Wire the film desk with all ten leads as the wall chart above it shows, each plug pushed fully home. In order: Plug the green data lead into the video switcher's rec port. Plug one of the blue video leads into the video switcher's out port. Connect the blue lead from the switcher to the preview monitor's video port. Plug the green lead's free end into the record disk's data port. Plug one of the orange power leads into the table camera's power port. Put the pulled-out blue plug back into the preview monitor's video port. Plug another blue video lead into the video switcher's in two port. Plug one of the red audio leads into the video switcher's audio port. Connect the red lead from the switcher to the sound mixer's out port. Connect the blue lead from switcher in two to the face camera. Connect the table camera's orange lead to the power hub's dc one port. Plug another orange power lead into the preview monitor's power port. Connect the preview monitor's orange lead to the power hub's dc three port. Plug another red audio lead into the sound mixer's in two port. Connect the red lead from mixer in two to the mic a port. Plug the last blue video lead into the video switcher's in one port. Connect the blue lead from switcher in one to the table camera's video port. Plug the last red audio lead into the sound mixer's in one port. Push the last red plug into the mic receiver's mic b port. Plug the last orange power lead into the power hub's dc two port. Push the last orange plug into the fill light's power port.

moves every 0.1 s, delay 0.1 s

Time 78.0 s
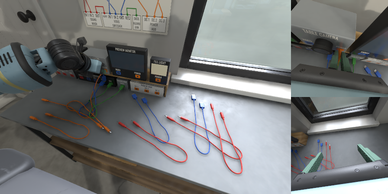C546 R610542290510571570599500485110e640535192 L449581374520573566596500471009e378551292 E517546

hold
L500500501501500500500
hold
L501500502
L501500502501500499500
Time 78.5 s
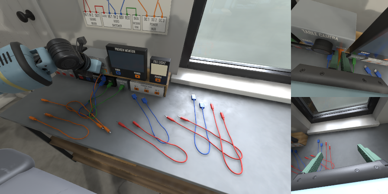C546 R610542290510571570599500485110e640535192 L449581374520573566596500471009e378551291 E517546

hold
hold
L501500502
hold
L501499501501500500500
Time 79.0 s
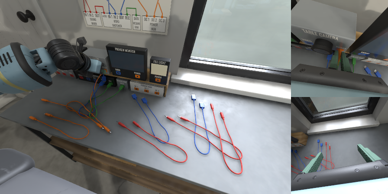C546 R610542290510571570599500485110e640535192 L449581374520572566596500471009e378551291 E517546

L500499499
L499499496
L499499494
L498499491
L498499489500500500500
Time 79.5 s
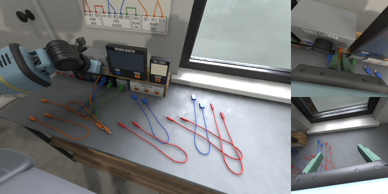C546 R610542290510571570599500485110e640535191 L449581373520571567596500471009e377550290 E517546

L497499489
L498500491
L497501492
L494500490
L490498487
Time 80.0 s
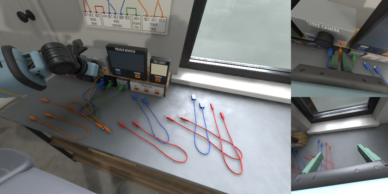C546 R610542290510571570599500485110e640535191 L447580368520571567596500471009e373549286 E517546

L488497483500499500500
L483497483500496500500
L477498486500492500500
L474499492500487500500
L475501500500484499500
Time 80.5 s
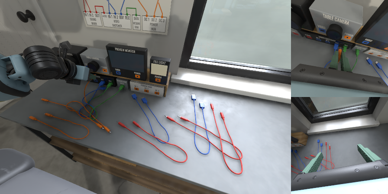C546 R610542290510571570599500485110e640535191 L437579360512571569598500483009e367546278 E517546

L478502507500483500500
L478503509500482500500
L479503508501481500500
L478502508501481500500
L478502508500482500500
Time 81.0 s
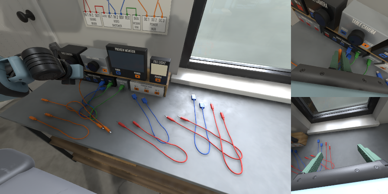C546 R610542290510571570599500485110e640535191 L425580364489571570599499516009e368548280 E517546

L478502508500482500500e506501508
L479503508500482500500e507502509
L478502508501482500500e507501509
L479504506500482500500e507502509
L480505504500482501500e508505509
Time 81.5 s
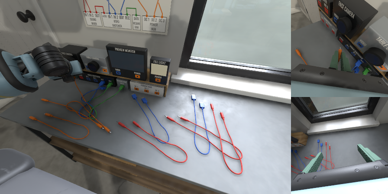C546 R610542290510571570599500485110e640535191 L414582368469570564589499545009e372549285 E517546

L487511500500485501500
L498519493500491500500
L507524488500496500500
L511525485
L511525486
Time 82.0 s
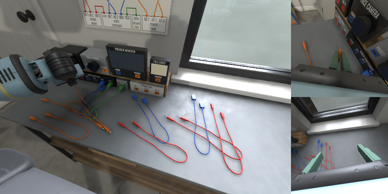C546 R610542290510571570599500485110e640535191 L412592364457570557579499561009e374553287 E517546

L509523488
L508520490
L506517493
L504512495
hold
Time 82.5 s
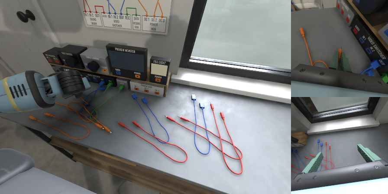C546 R610542290510571570599500485110e640535191 L416602359457570557579499561009e375557286 E517546

L501501499
hold
hold
hold
L500498500
L501486499
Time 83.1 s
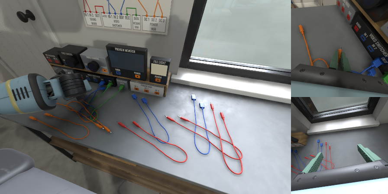C546 R610542290510571570599500485110e640535191 L416602359457570557579499561009e375557286 E517546

L504473497500501500500
L508461495500504500500e497485501
L513456495500509500500
L519463497500516500500
L524474499499523500500
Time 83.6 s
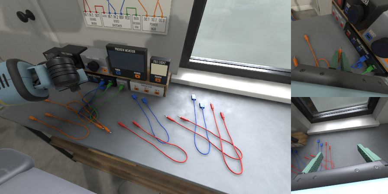C546 R610542290510571570599500485110e640535191 L423582357468570564589499545009e373551286 E517546

L525485501499526500500
L525493501499526500500
L526497501500526500500
L525497502500526500500
L525498503499525500500
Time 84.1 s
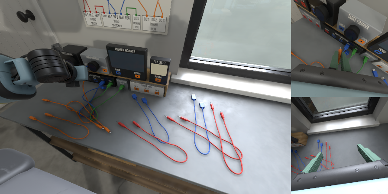C546 R610542290510571570599500485110e640535191 L436578357498571570600500503009e370548282 E517546

L525499507499524500500
L524502515499520500500e504500506
L521505521500515500500e511502513
L515506521500509500500
L508506517
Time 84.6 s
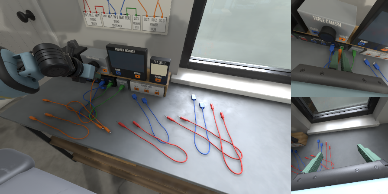C546 R610542290510571570599500485110e640535191 L447580365520572566596500471009e373549286 E517546

L503504510
hold
hold
hold
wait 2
L500499502
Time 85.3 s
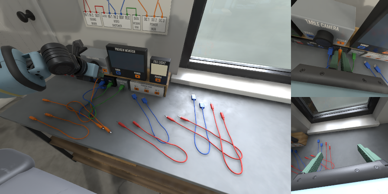C546 R610542290510571570599500485110e640535191 L448581368520572566595500470009e374550287 E517546

L499498504500499500500
L500498505
L501499505
L502500505
L502500505
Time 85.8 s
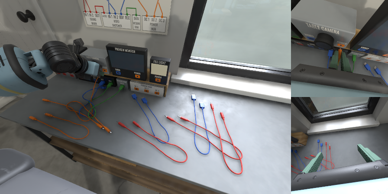C546 R610542290510571570599500485110e640535191 L448581371520572566596500471009e376550289 E517546

L501500506
L501500505
L502499505
L502499506
L502499507
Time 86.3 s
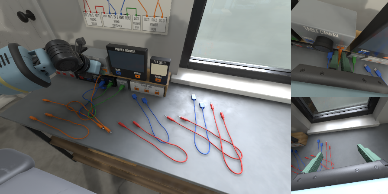C546 R610542290510571570599500485110e640535192 L449581373520573566596500471009e377551291 E517546

L502499508
L503499510
L503499511502500499500
L503499511
L500500501501500500500
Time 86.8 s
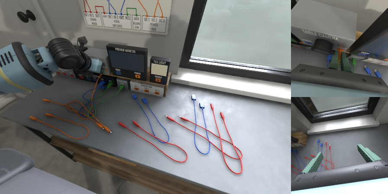C546 R610542290510571570599500485110e640535192 L449581375520573565596500471009e379551292 E517546

hold
hold
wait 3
L500500500500500500500
hold
hold
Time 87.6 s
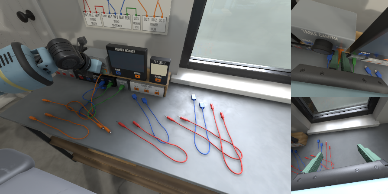C546 R610542290510571570599500485110e640535191 L449581374519573566596501471009e378551291 E517546

hold
L500500500500500500510
L500500500500500500509
hold
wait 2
L498493494501500499500
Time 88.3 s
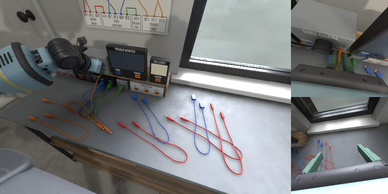C546 R610542290510571570599500485110e640535191 L449581374519573566596501471018e378551291 E517546

L495485487502501499500
L489481480501506500500
L484483475501512500500
L481490477501518500500
L479499481500522500500
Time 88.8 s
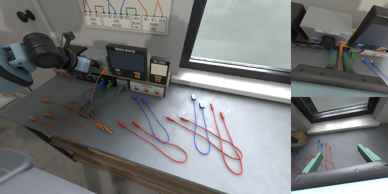C546 R610542290510571570599500485110e640535192 L442573363533571562588501452018e368546280 E517546

L479505485500523499500
L479507487501523499500
L480512488501524499500
L482518489501523499500
L489525493501518500500
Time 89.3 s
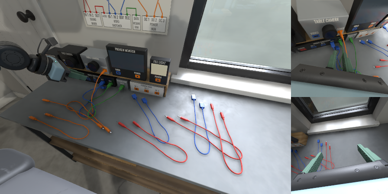C546 R610542290510571570599500485110e640535191 L431580356557570544561501421018e360541266 E517546

L495530497501512500500
L501528500500506500500
L503521501
L502512501
L500504500500500500500
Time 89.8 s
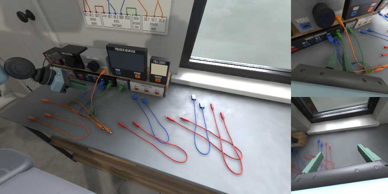C546 R610542290510571570599500485110e640535191 L431591356560570539554501416018e361543268 E517546

hold
hold
L502503500500500500503
L503507501499500500500
L503509501
L503508502499500501500
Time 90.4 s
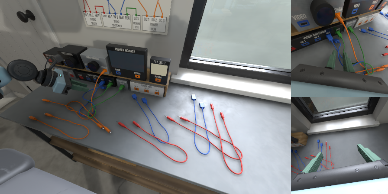C546 R610542290510571570599500485110e640535191 L432593356560570539554500416021e361544269 E517546

L503508501
L502508501
L500507500
L500506500
L500504500
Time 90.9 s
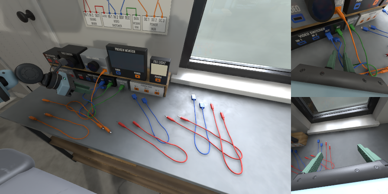C546 R610542290510571570599500485110e640535191 L433597357560571538554500416021e362545270 E517546

hold
hold
hold
L500500500500500500478
hold
hold
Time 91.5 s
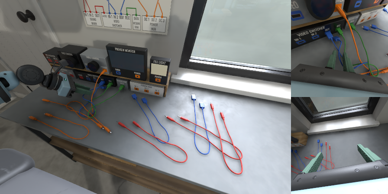C546 R610542290510571570599500485110e640535191 L433597357560571538554500416006e362545270 E517546

hold
hold
hold
L500497500
L498491499
L497485499
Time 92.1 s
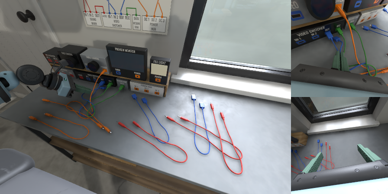C546 R610542290510571570599500485110e640535191 L433596356560571538554500416002e362545270 E517546

L496480499
L493480500
L488482502499501500500
L484489506
L481498509500501500500
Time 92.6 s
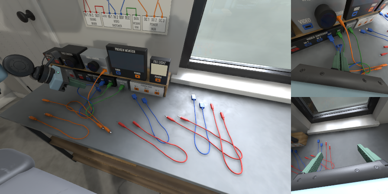C546 R610542290510571570599500485110e640535191 L427586357560571537553499415002e361543268 E517546

L479505511
L479507511500501500500
L479508510500501500500
L479510508
L480512504500501500500
